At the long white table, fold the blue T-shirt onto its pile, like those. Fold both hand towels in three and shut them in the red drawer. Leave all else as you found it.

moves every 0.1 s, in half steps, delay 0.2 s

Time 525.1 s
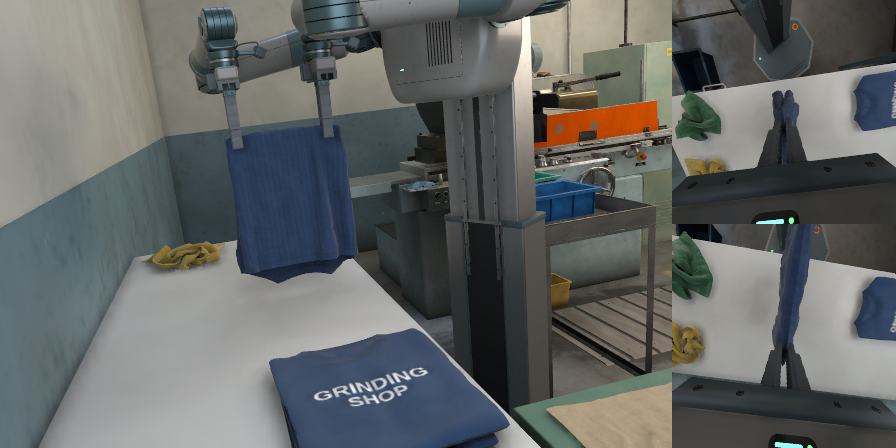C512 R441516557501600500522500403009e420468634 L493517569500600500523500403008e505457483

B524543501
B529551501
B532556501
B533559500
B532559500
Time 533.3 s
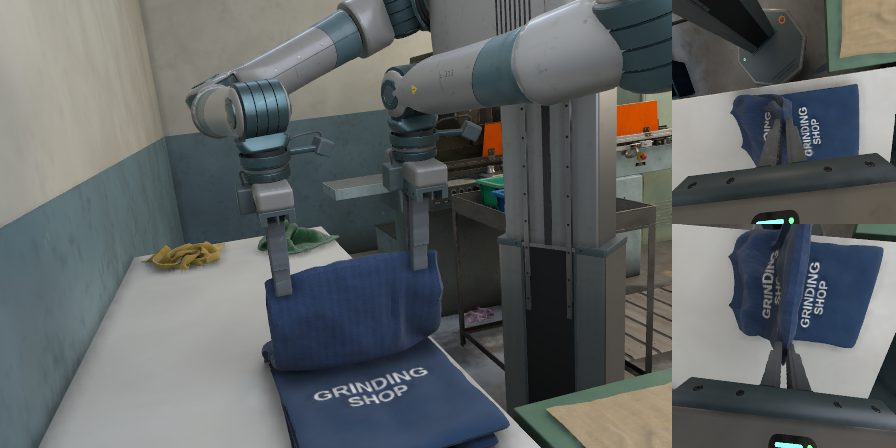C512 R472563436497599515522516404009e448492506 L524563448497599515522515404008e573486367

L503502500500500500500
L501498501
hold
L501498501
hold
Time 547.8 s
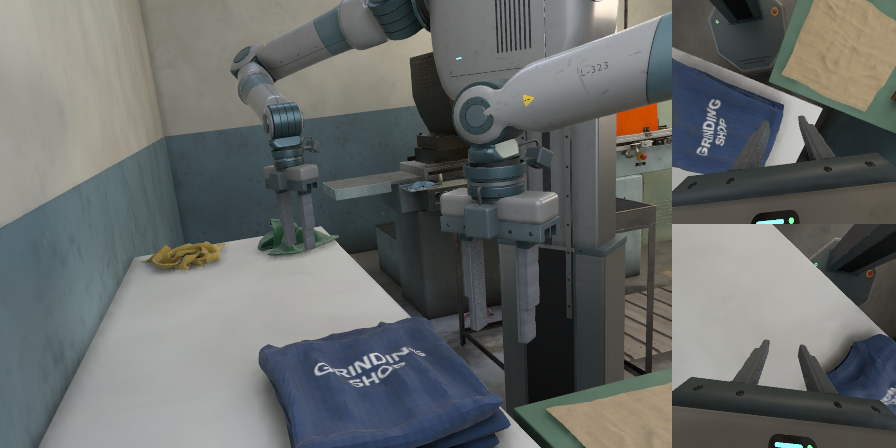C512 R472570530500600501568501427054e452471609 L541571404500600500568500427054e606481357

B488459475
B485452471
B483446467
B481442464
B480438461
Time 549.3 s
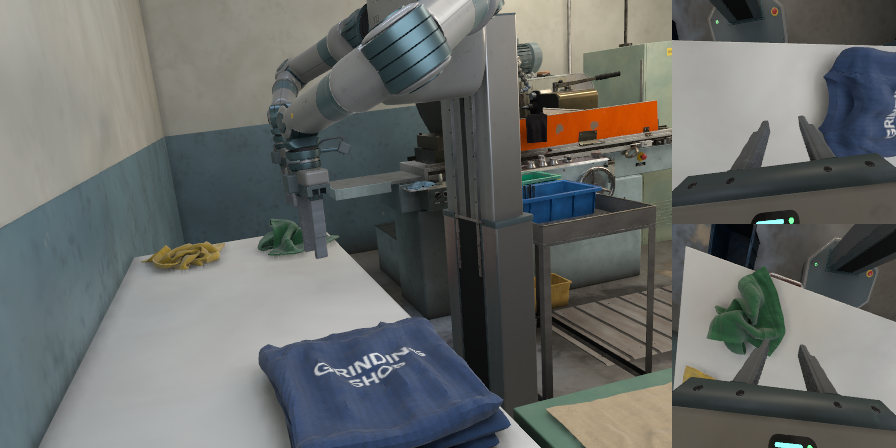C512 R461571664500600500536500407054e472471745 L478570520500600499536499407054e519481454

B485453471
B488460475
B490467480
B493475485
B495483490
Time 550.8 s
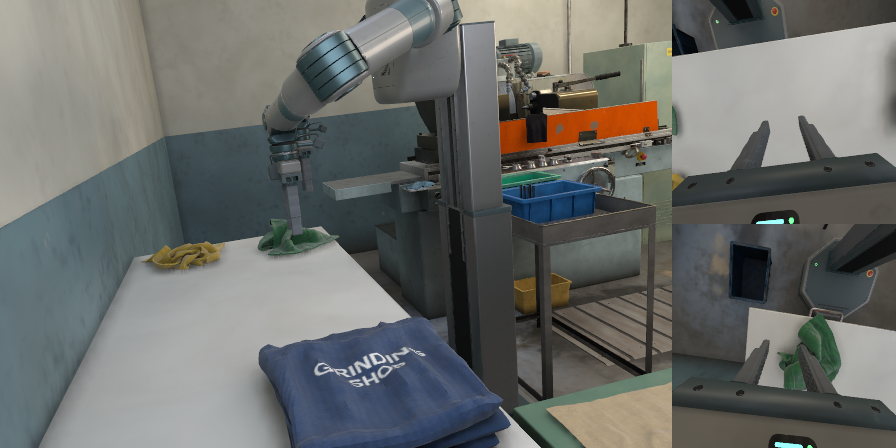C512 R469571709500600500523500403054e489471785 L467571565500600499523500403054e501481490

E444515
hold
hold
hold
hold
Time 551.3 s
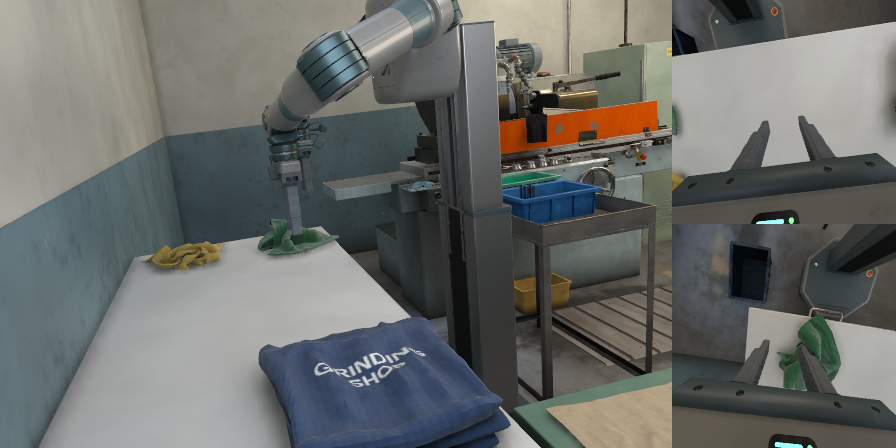C512 R469571709500600500523500403054e489471784 L467571564500600500523500403054e501481490

hold
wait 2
B500496500
B500485499
B499469498
B498456498
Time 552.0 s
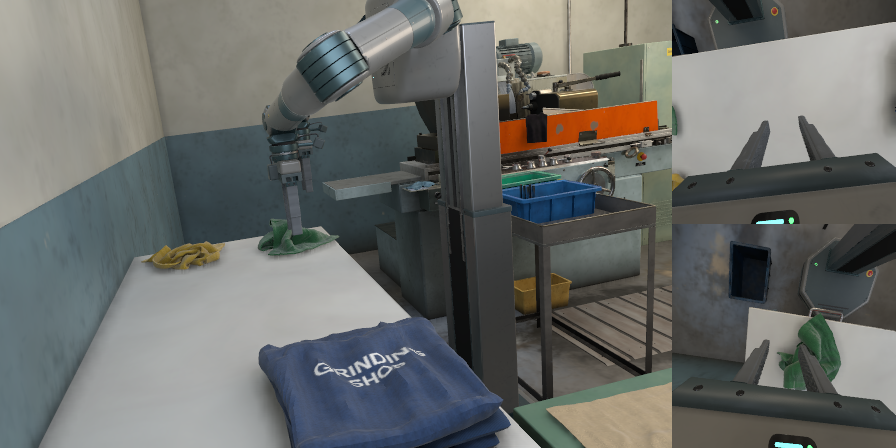C512 R469570709500600500523500403054e489471787 L467571565500600500523500403054e500481492

B498451498
L500496512 B498454497
B498465497
B499483499
hold
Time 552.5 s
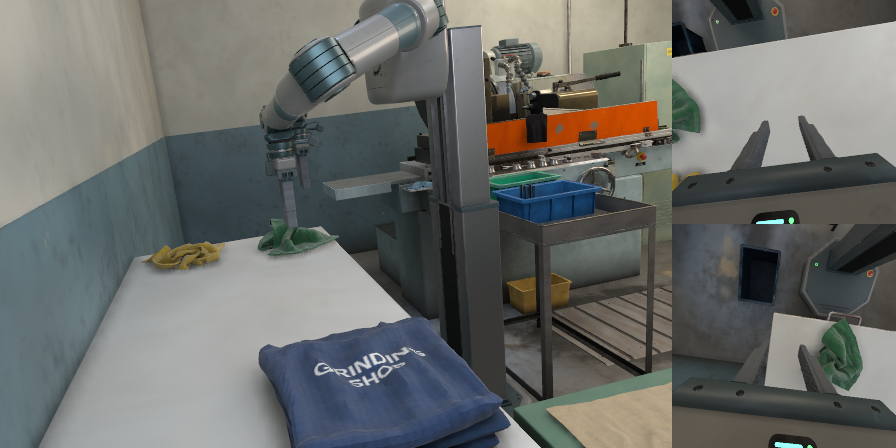C512 R465571731500600500522500403054e487471805 L462570587500600499522499403054e496481511

hold
hold
hold
hold
hold
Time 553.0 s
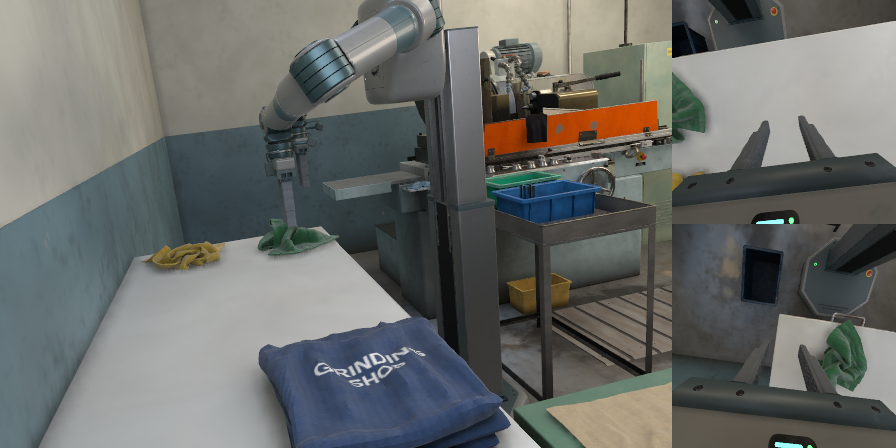C512 R465570732500600501523501403054e486471809 L462571587500600500523500403054e495481514

hold
hold
hold
hold
hold
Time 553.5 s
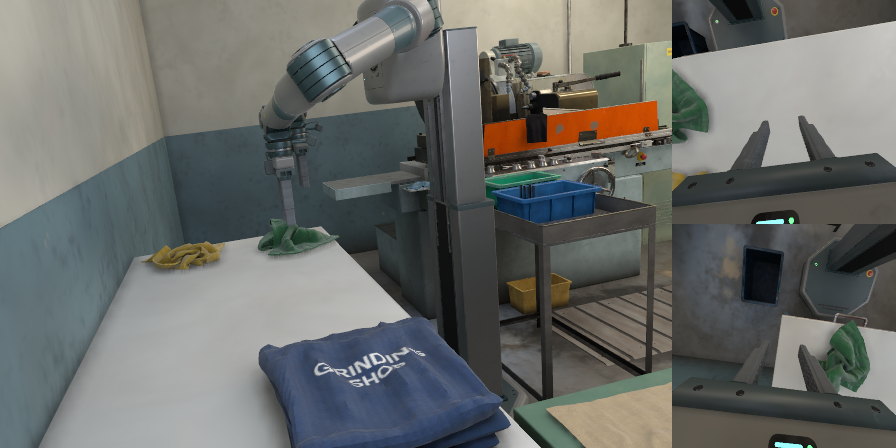C512 R465571734500600500522500403054e486471810 L462571590500600499522499403054e495481515

hold
R504500498500506500500 L498498508
R506498492500512500500 L497498514500502498500
R507500484500520498500 L491500522
R509500478500528498500 L487500528502504496500
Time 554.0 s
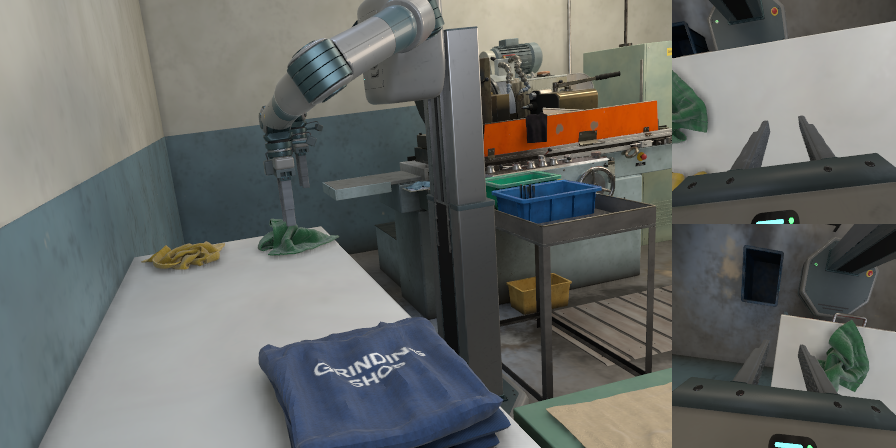C512 R465571734500600500521500402054e486471809 L461571590500600500522500403054e494481515

R511502476498534496500 L483500537502506496500
R513502474498538498500 L481500541502506494500
R513504474498538498500 L482502545500506496500
R513504472498540498500 L482502543500506496500
R513504472498540496500 L482502543500506496500
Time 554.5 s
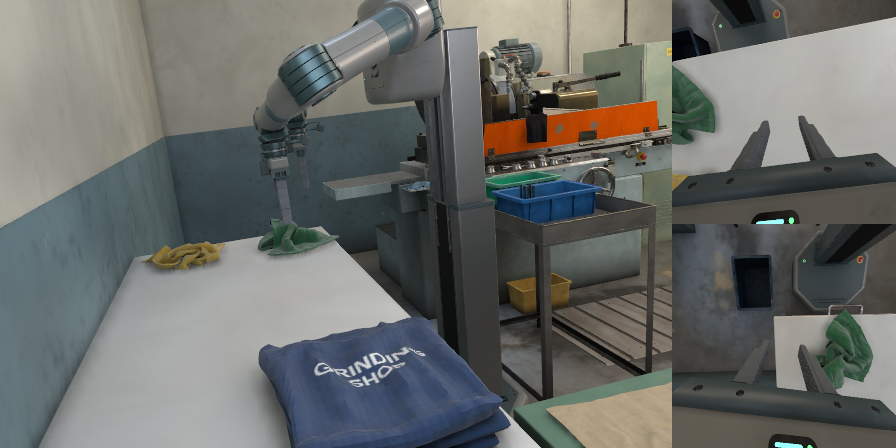C512 R466571730502600499503499400054e484474808 L459571596503600500519500402054e489483520

R513504472498540496500 L482502543502506494500
R513506472500538496500 L482504543502506494500
R513506472500538496500 L484504543502506496500e465504541
R513508470498540496500 L484506543502506496500
R513508470498540498500 L486504543502506496500
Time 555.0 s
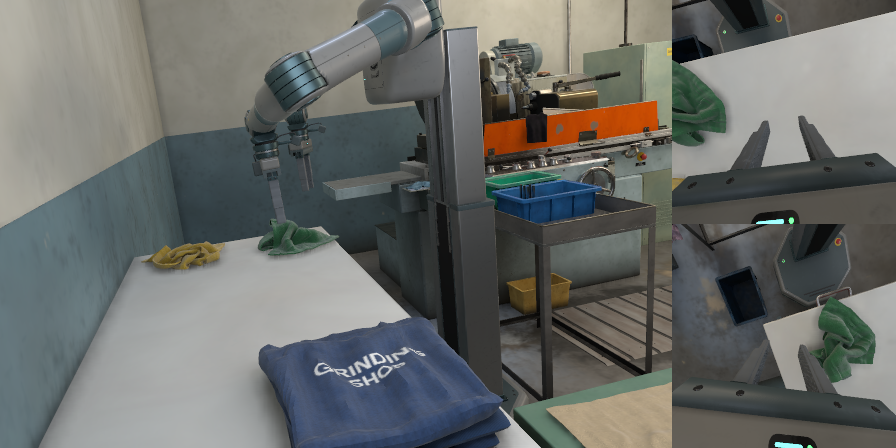C512 R468572724504600497472499404054e480479805 L454572606507600500515499401054e480485530

R513508470498540498500 L485506541502506496500
R513508470498538498500 L486506543502506496500
R513508472500540496500 L485506541500506496500
R513510470500540496497 L485506541500506494497
R513510470498540496500 L487506540500506494500
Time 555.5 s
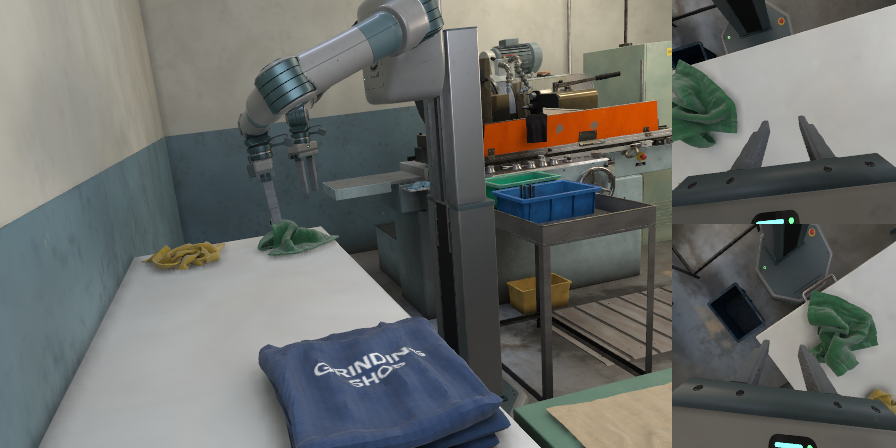C512 R471574718505600495446498416054e479485802 L450573615511599501510500401054e474486539

R513510470498540498500 L489508540502506494500
R513510470498538498500e489522484 L489508540502506496500
R513510470498538498500 L489508540502506496500
R513510470498538496500 L489508540
R511510470498540498500 L489508540500504498500
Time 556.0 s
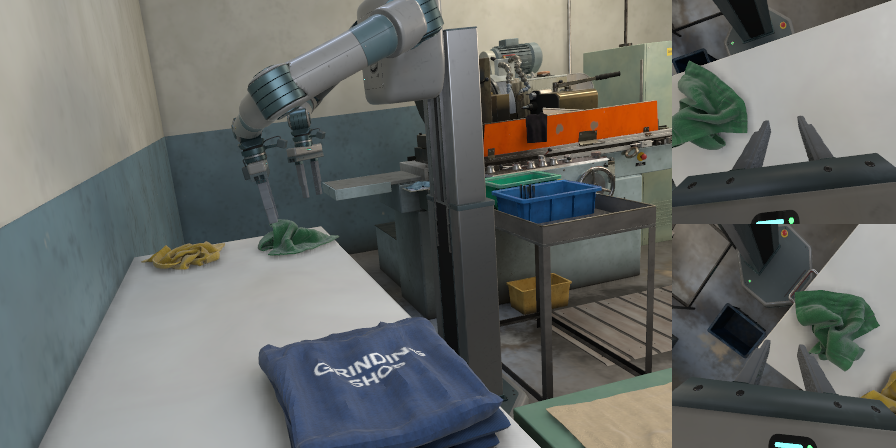C512 R473577712506600493425499434051e477490799 L447575624515599501506500400051e469488548

R511512470498540498500 L489510540500504498500
R511512470496540500500 L489512540500504498500e480506549
R511514468496540500500 L489514538500504498500
R511514470496540500500 L491516538500504498500
R511514468496540500500 L491516538502504498500
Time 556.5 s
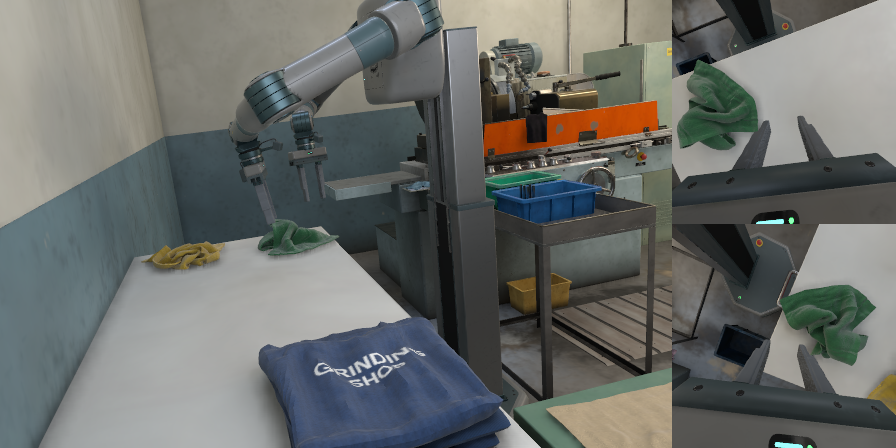C512 R475580706505599489409500458051e477496796 L445578632517599500503499400051e465490557

R511516468496540500500 L491520538502504498500
R511518468496538500500 L489520538502504498500
R511518468496538500500 L491522538500506498500
R511520470496538500500 L491522538500504498500
R511520470496540500500 L493524538500504498500
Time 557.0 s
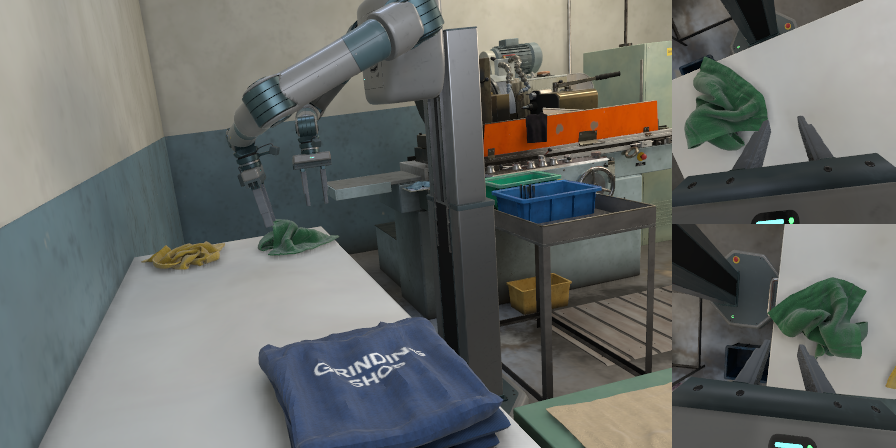C512 R476583700501599486401499485051e479503792 L442582640519598500500500400051e463493567

R511522470496540500500 L491526536500504498500
R511522470496540500500 L493528536500504498500
R511522468496540502500e513540478 L493528536500504498500
R511522470496540502500 L493528536500504498500
R511522468496540500500 L493528536500504498500
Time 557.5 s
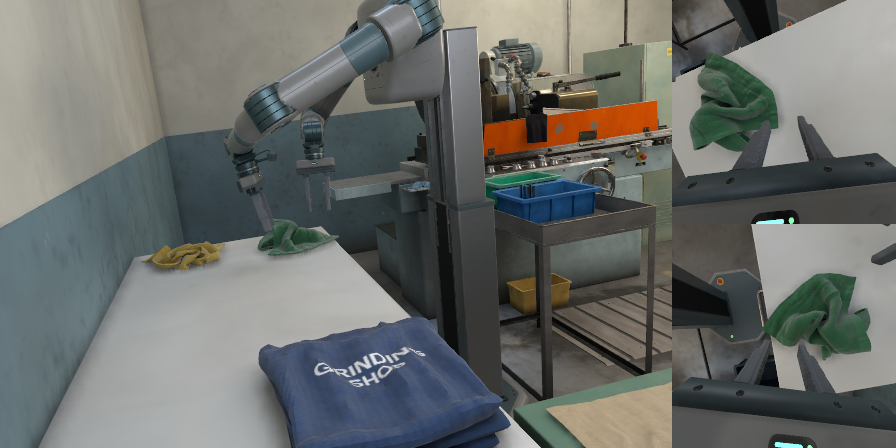C512 R478587695498599483401499511051e482510789 L440587648521598499497500400051e462496575

R511524470496540500500 L495530536500504498500
R511524470496538500500 L495530534500504498500
R509522474496534500500 L497528532
R509518476498528500500 L497524526500504500500
R507514482498522500500 L499518520
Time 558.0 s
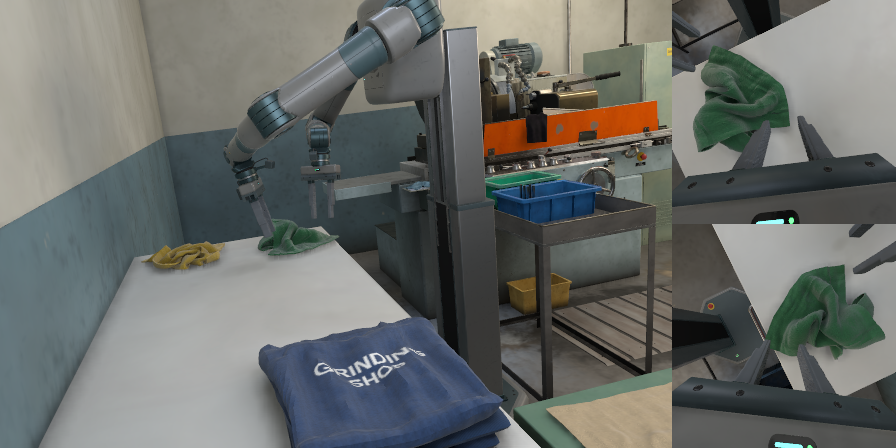C512 R479593689492598482408500538051e486519785 L439593655524597498494500400051e462500586

R504508488500514502500 L500510510
L500504504502500500500
L502500500
Le496494504
R504498498 L502498498500500500500
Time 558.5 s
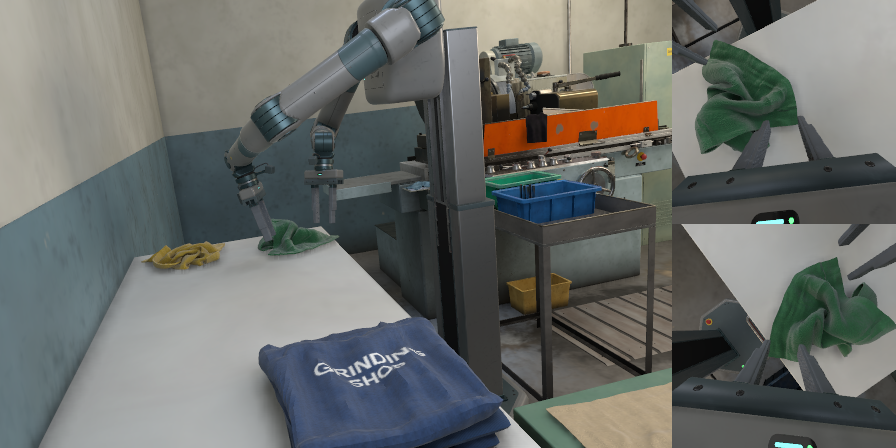C512 R480596685489598483414500552051e489525781 L438597659524597498493500400051e463503592

hold
hold
hold
R502498498
hold
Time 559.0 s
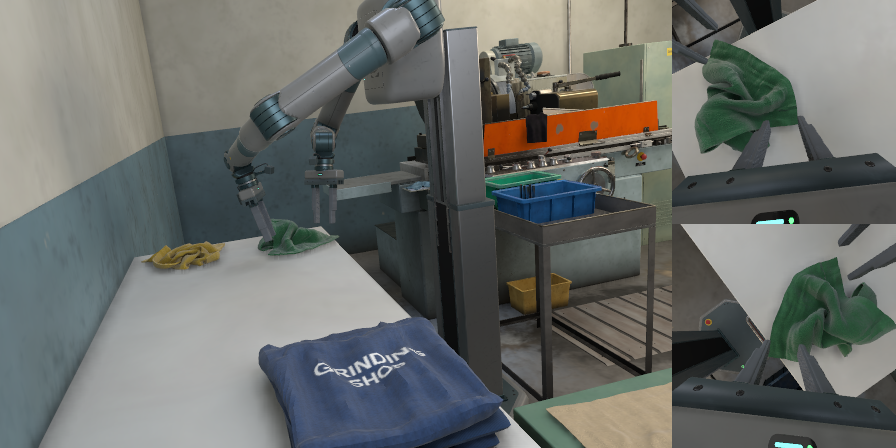C512 R481596685489598483414500552051e489525781 L438597659524597498493500400051e462502592

R500498498
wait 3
R502512498500500500497 L502508500
R500524498498500500495 L502520502
R500536500 L504530506
R498538502 L504532508
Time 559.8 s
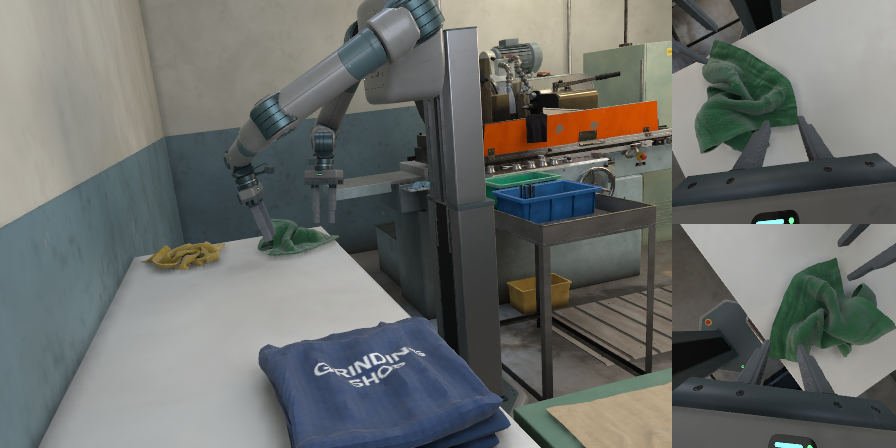C512 R480596685489598483414500552048e489525781 L438597659524597498493500400051e462502592

R500538502 L504532508
R500536500 L502530506
R500526500 L502522504
hold
hold
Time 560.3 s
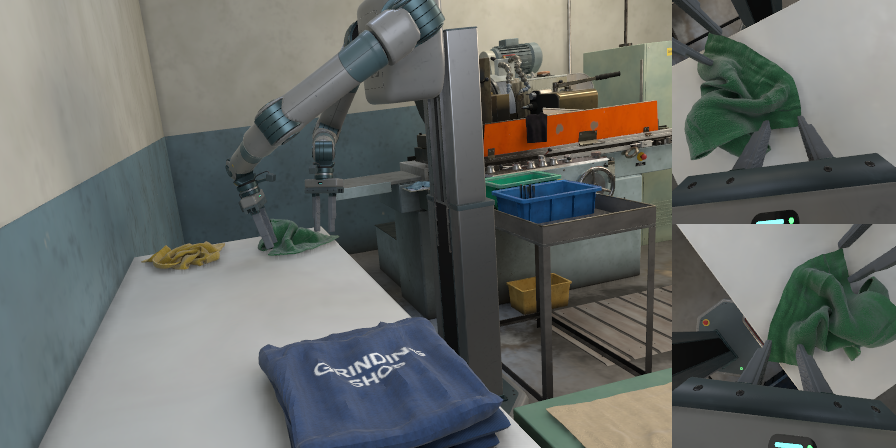C512 R480604685490598482414500552046e492526781 L438604661525597498493500400051e465506597

hold
hold
R502500498 L502502498
R502506498 L502508498
R502512498 L502512498
R504514500 L504516500
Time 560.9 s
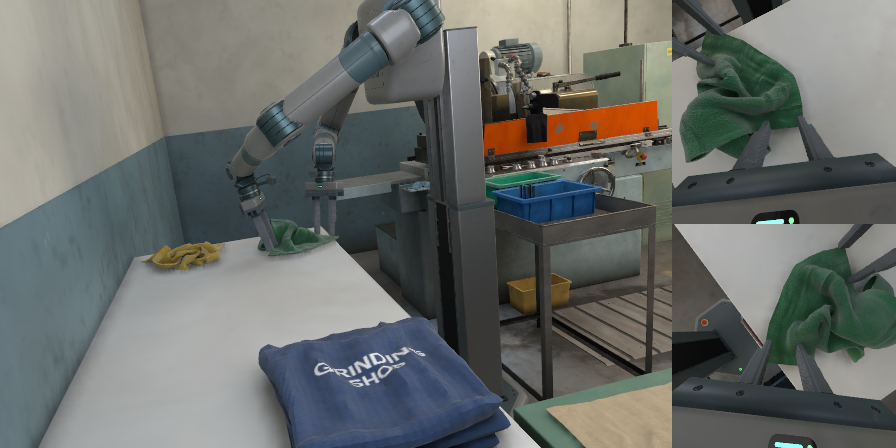C512 R479606686489598482414500552046e492526781 L438606661524597498493500400051e465507597

R504514500 L504514500
R504510500 L504512500
R502508498 L502508498
L502506498500500502497
R502504498 L502506498500500502509
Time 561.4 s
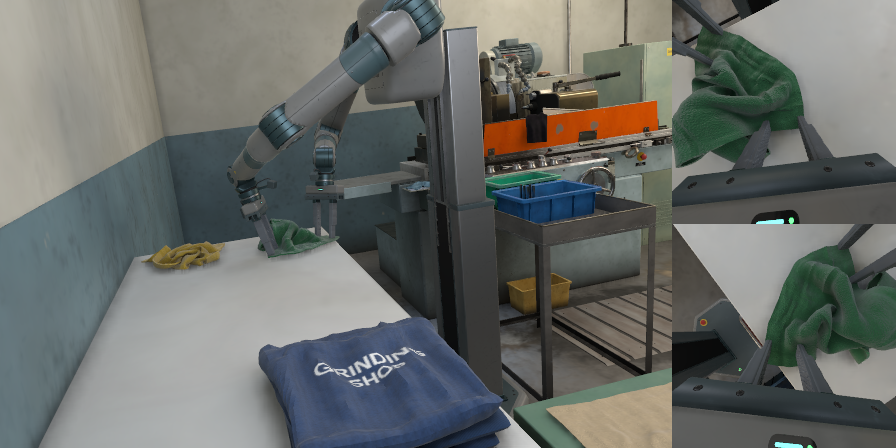C512 R480609686489598482414500552046e492527781 L438609661524597498493500400051e466508599

R502502500500500500497 L502506498
R502502500500500500508 L502506498500500500500
R502502500 L502504498
R502504500
hold
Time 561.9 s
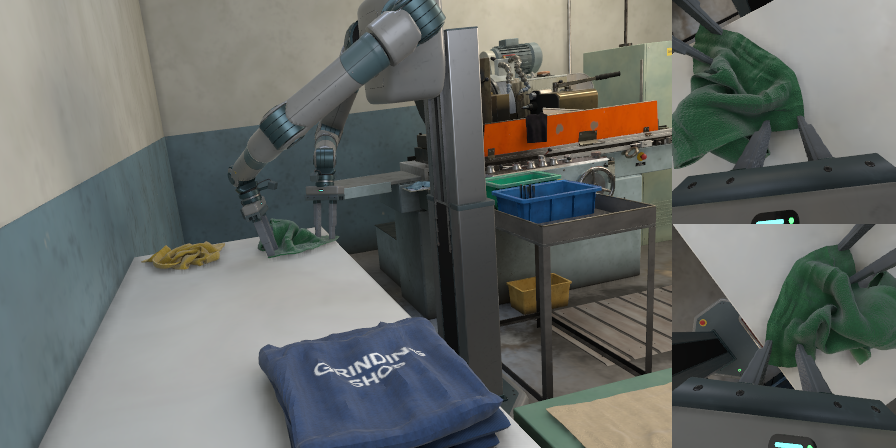C512 R480609686489598481414500552044e493527781 L438609661524597498493500400050e466509599

hold
L502502498
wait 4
R502504500502502500490 L504504498500500500490
R500504500502502500490 L504504500500500500490
R498504502502500498490 L504504502500500500490
R498502502500500498492 L504502504500500500490
R496502504500500498490 L504504504500500500492
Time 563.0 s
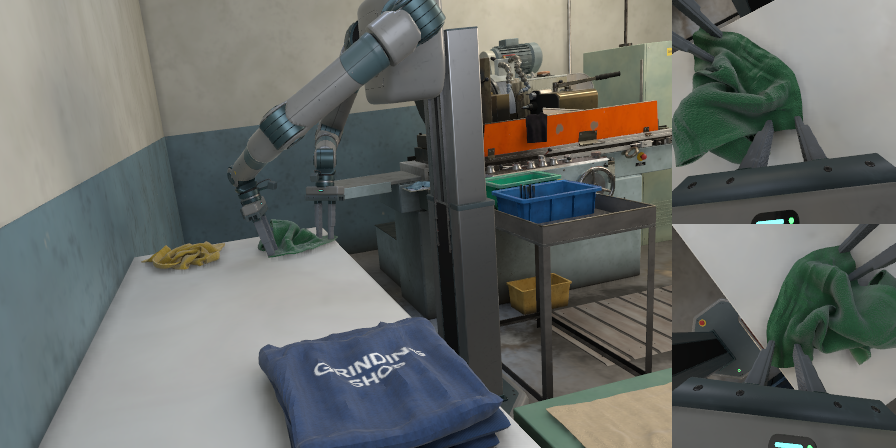C512 R479609686489598482415500552034e493527780 L438609662524597498492500400031e466509600

R496504504500500500493 L504504506
R496504504500500500490 L504504506500500500491
R496504504 L504504506
R496502504500500500492 L504502506502500500495
R494502504 L504504508
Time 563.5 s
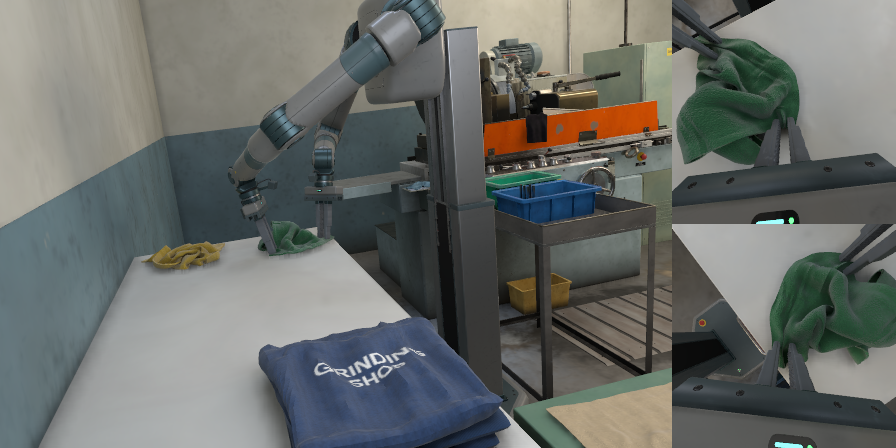C512 R478609686489598482415500552015e492526781 L438609662524597498492499400013e466509601

R494504504502500500495 L504504508502500500495
R494504504502500500495 L504504508
R494504504502500500495 L504504506
R496504502502500500495
R498504502
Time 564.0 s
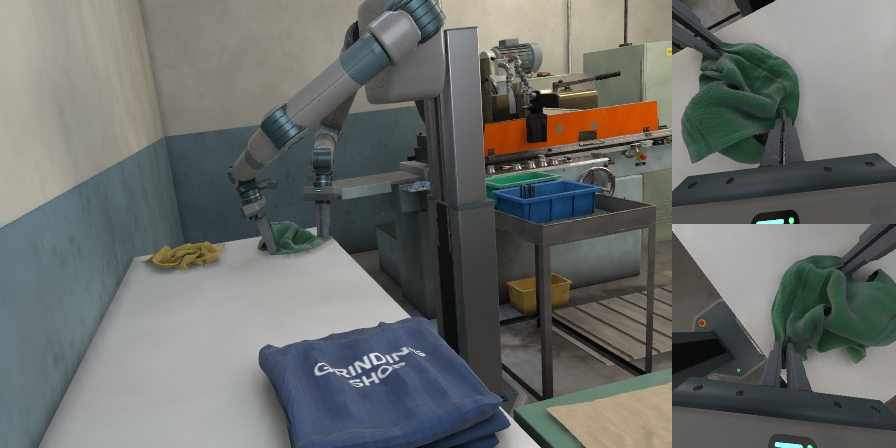C512 R477609687489598481415501552008e492526782 L438609664524597498492500400004e466509602

hold
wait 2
R498494496500504500500 L500494494500494500500
R496484492500508502500 L493482484500488502500
R492468486500512502500 L485466473500480502500
R491454478500514502500 L479450461500474502500
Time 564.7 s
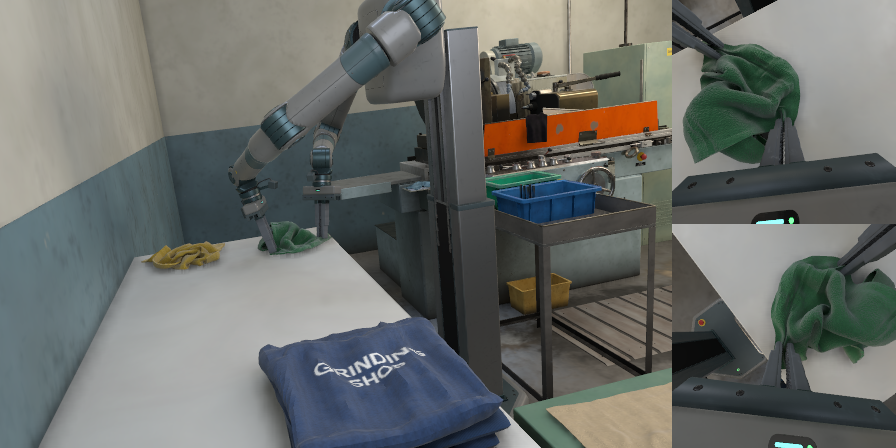C512 R477609687489598482415500553007e492525782 L438609664524597498494500400004e466509602

R489440472502514500500 L474438451500468502500
R485432469502514500500 L472430443500466502500
R481426467502512500500 L470426439500464502500
R479424465502512500500 L468422437500464502500e489458420
R475422463502510498500 L470422435500462502500e491456420
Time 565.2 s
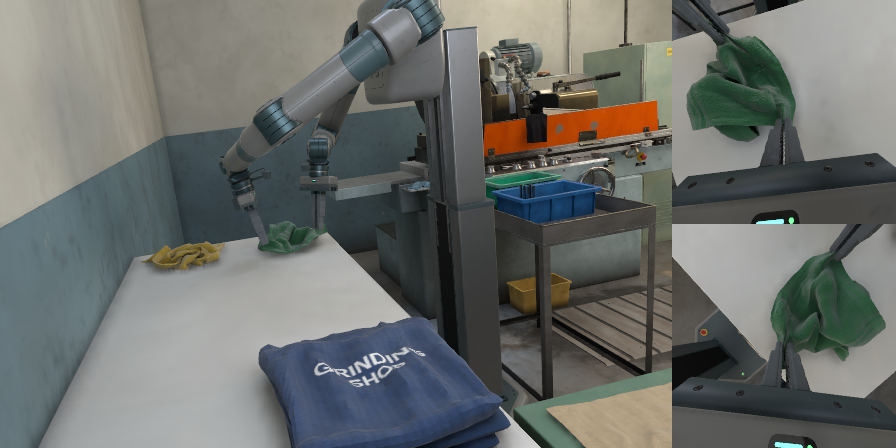C512 R474597682487598483421500561007e489528777 L432597654521598503516500401004e464503586

R473420461502508498500 L472420433500464502500e493454422
R469420461502506498500 L473420431500464502500
R469420459502506498500 L473420431500464502500
R467420459 L473420427498462502500
R464420457502502500500e418480439 L473420427498462500500
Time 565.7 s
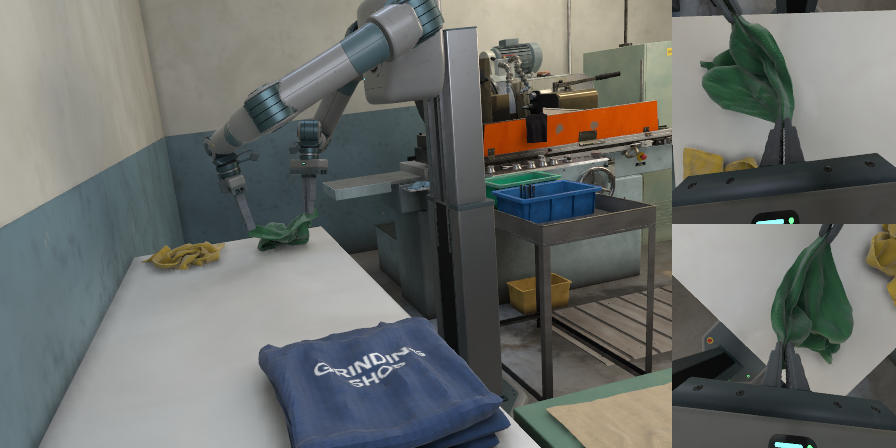C512 R467581674487598485424500565007e479529767 L425581641518598508541500409004e463494569

R460418455502498500500e396456440 L473418425498464500500
R458416455e380430442 L475416423498464500500
R456414452502494498500e378414442 L475414419498466502500
R456412452504492498500e380400444 L479412419498468502500
R456412450502488498500e394398444 L481412417498470502500
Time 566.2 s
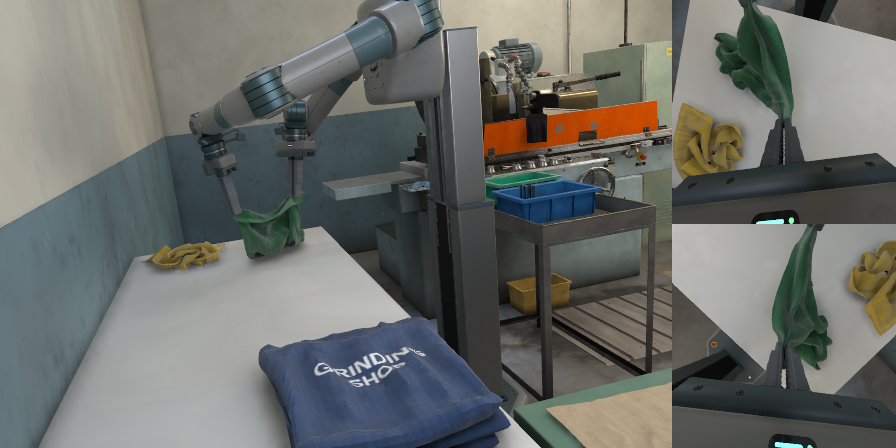C512 R459564665488598486424500565007e459521755 L419564625514598511563500422004e465485554

R456412450502486498500e402392449 L483412419498470502500
R454412450502484500500e416396449 L485412418498470504500
R454410448502484502500e428408447 L487412418498472504500
R454410448500482504500e442418446 L489410418498472506500
R454410446500480504500e444406450 L491410416498472506500
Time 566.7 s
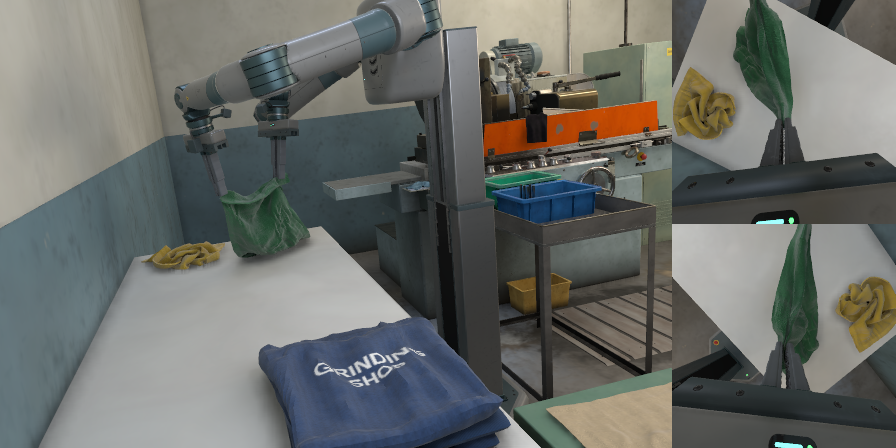C512 R449547655489599487418499557007e439500744 L415547608509599513578501437004e469474540

R452410446500480506500e448402454 L491410418498470508500
R450410444500478508500 L491410416498470508500
R448410442500478508500 L495412416498470510500
R448412440500476510500 L495412416498470510500
R444412438500476510500 L495414416498470512500e540452451
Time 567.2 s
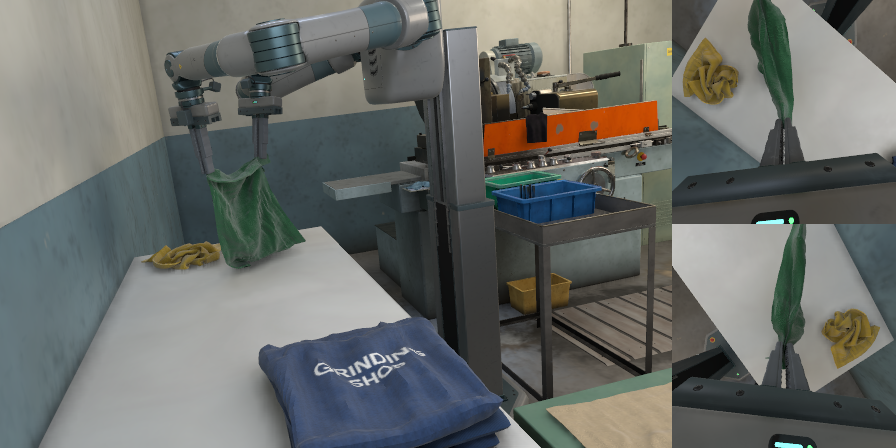C512 R438529643487598486411495545007e429482733 L413529591501599513589505454004e477464527

R444416438500474512500 L493414416498470512500
R440418436500474512500 L493416416498470512500
R440420434502472512500 L493420416498470512500
R437422430503472514500 L493424416498470512500
R435424428503472514500 L493426416499470514500
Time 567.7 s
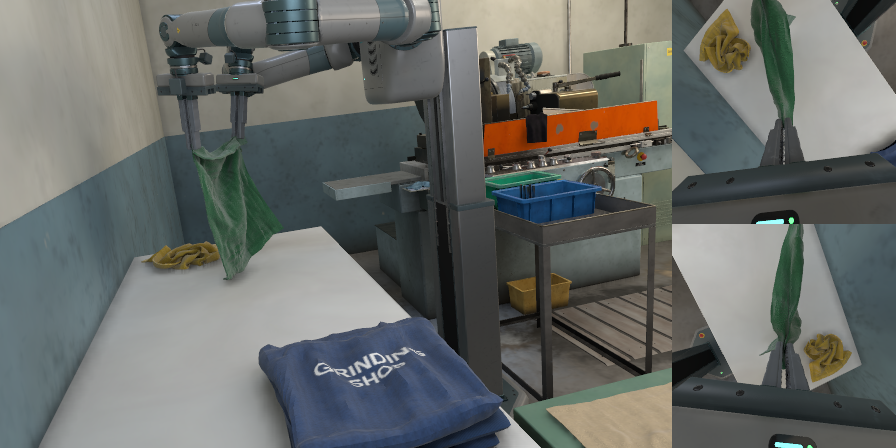C512 R427513632484597484405489530006e425471724 L411513575491599512595512472004e484457518

R433426428503472516500 L493428418499470516500
R431428428503474518500 L491430420499470516500
R431432426505472520500 L491432422501470518500
R431434424505472520500 L491432422501468518500e545474470
R431436422505472522500 L491436422503468520500
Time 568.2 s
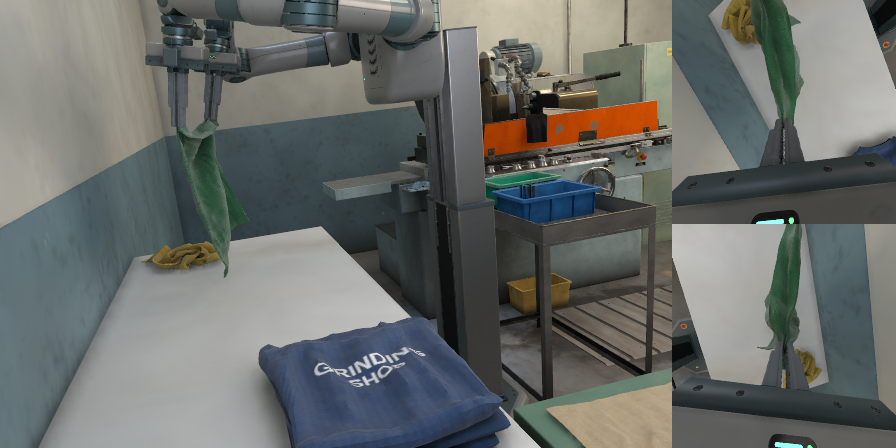C512 R412497615477596483403478509006e423456708 L409497556478597508597523494004e496450509

R431438422505474522500 L491438426503470520500
R433444426505474522500 L491442430503472520500
R438448432505476522500 L492448436503474520500
R448458444505480518500 L492456448503478516500
R460468455505484516500 L495466462503482514500
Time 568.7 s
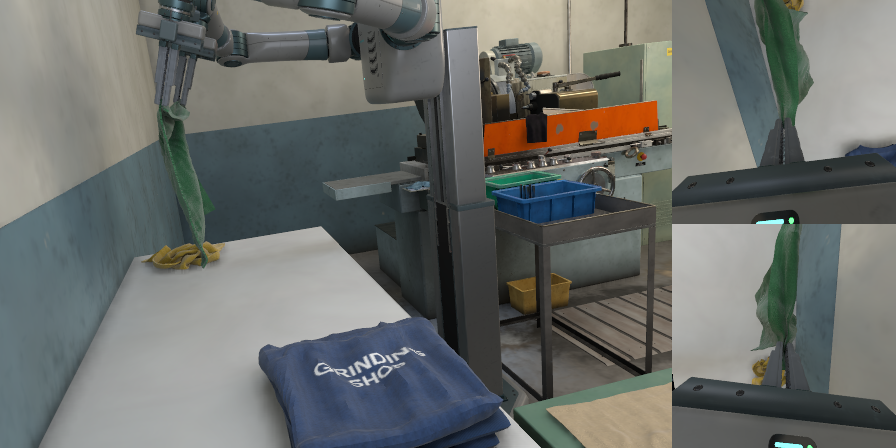C512 R399486600468593482406466491006e425447696 L407486542465594504593534513004e504446504

R475478473 L497478480
L500488492
hold
hold
hold
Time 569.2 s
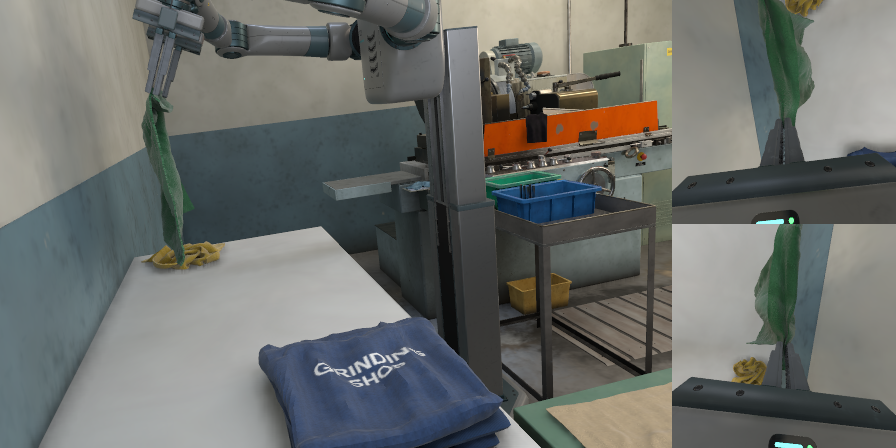C512 R392481592463591482410460482006e427441687 L406481535458591502589540522004e509446502

hold
hold
R504498504
R504498508 L502498506
L502498508
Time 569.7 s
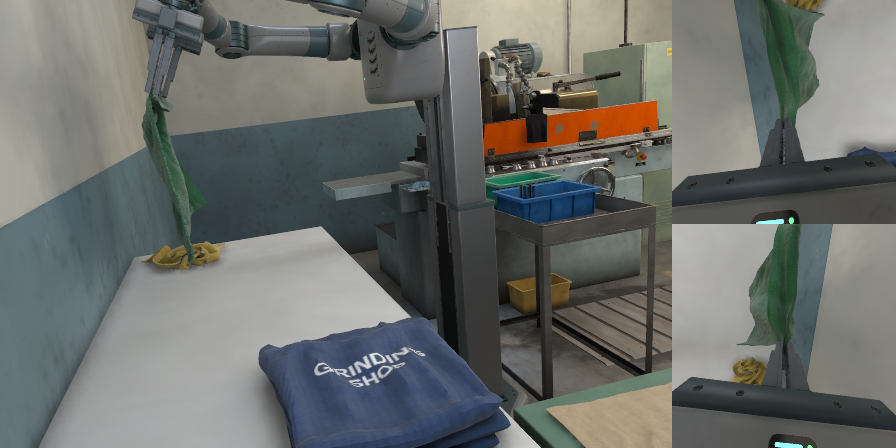C512 R392481592462591481410459482006e427441687 L406481535458591502589540522004e509446502

hold
hold
hold
hold
hold
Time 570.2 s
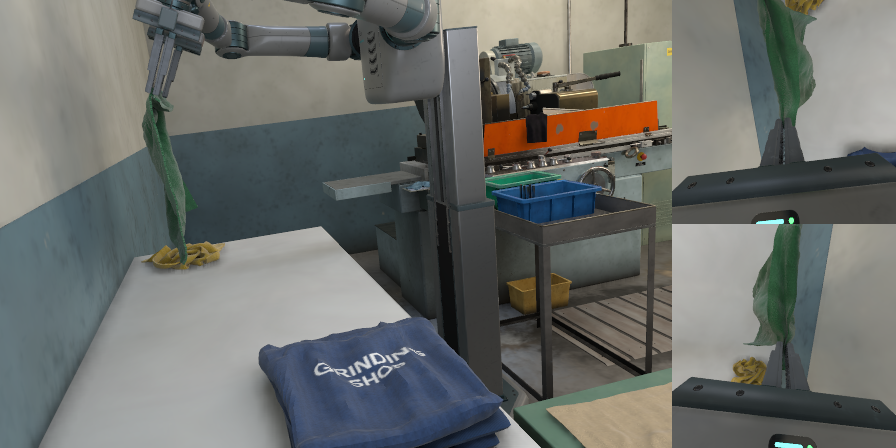C512 R392481593462591481410459482006e427441688 L406481536458591502589540522004e508446502

hold
L502496504
hold
hold
hold
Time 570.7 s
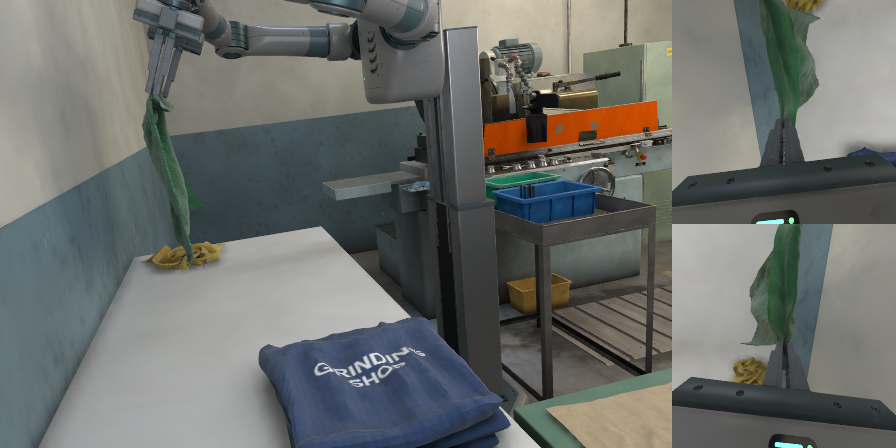C512 R392481593462591481410459482006e427441687 L406481535458591502589540522004e508446502

hold
hold
hold
hold
hold
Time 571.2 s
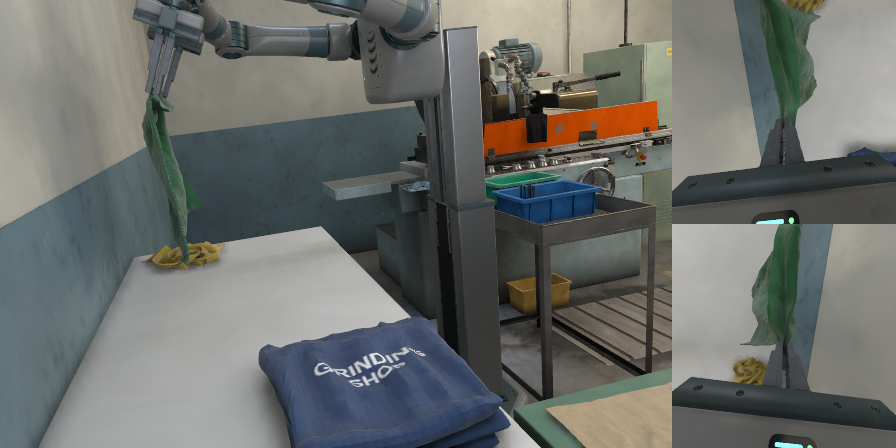C512 R392481593462591481410459482006e427441687 L406481535458591502589540522004e508446502

hold
hold
hold
hold
hold
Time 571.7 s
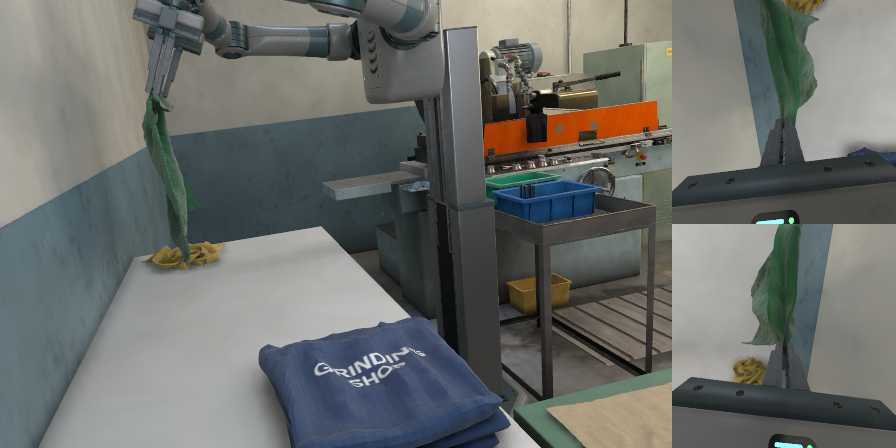C512 R392481593462591481410459482006e427441687 L406481535458591502589540522004e508446502

hold
hold
hold
hold
hold
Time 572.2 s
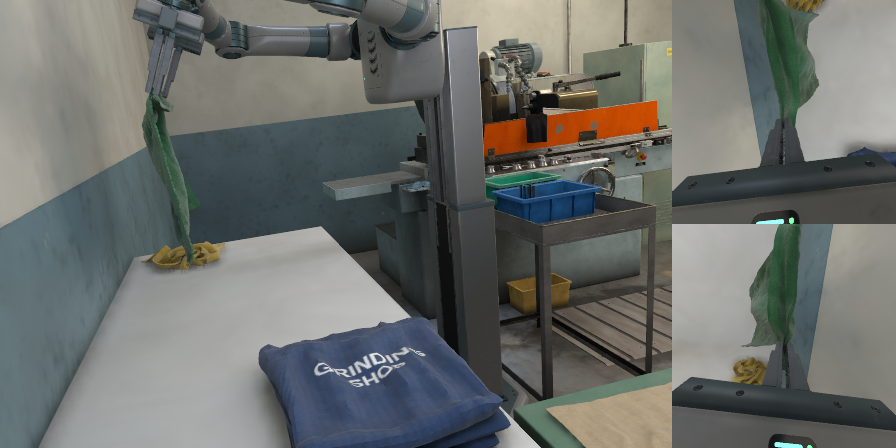C512 R392481593462591481410459482006e427441687 L406481535458591502589540522004e508446502

hold
hold
hold
hold
hold
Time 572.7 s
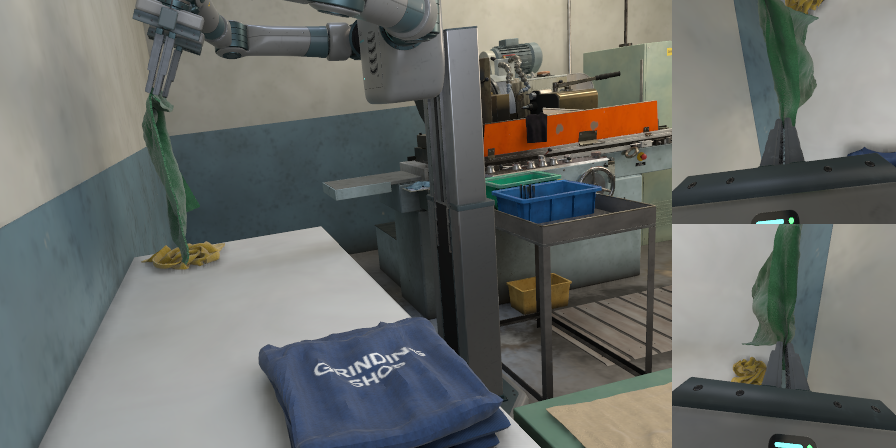C512 R392481593462591481410459482006e427441687 L406481535458591502589540522004e508446502

hold
hold
hold
hold
hold
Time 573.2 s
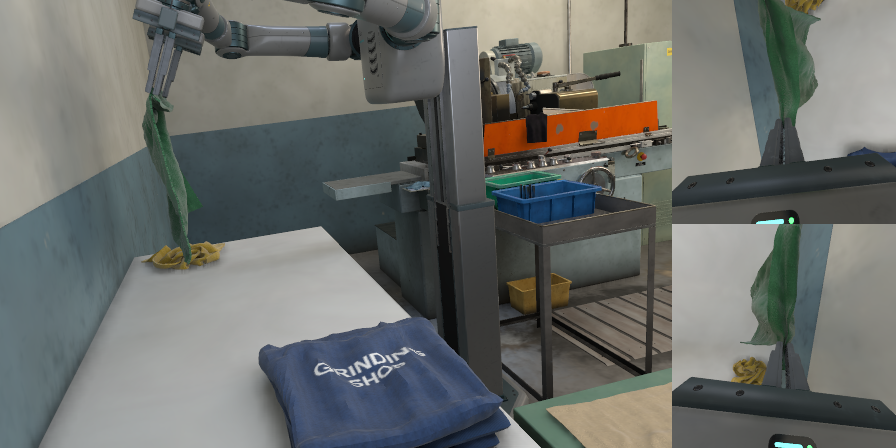C512 R392481593462591481410459482006e427441687 L406481535458591502589540522004e508446502

hold
hold
hold
hold
hold
